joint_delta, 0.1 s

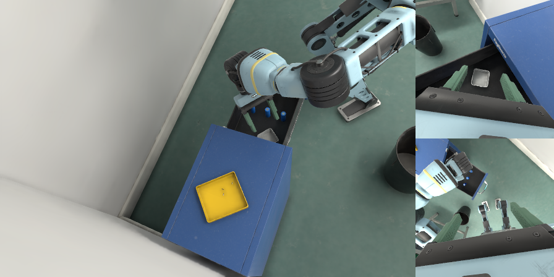R joints 163 3 -70 78 -61 115 -92, 431 29 1009, 0 0 -100, 0 -100 0, 110. L joints 136 20 -119 90 82 -103 -15, 556 238 605, -5 66 -75, 100 9 1, 74. Torso joints 159. Camera 710 678 1562, 4 -44 -90, -91 36 -22

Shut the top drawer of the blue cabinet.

R500500500499500500500500 L499499500499500500499500
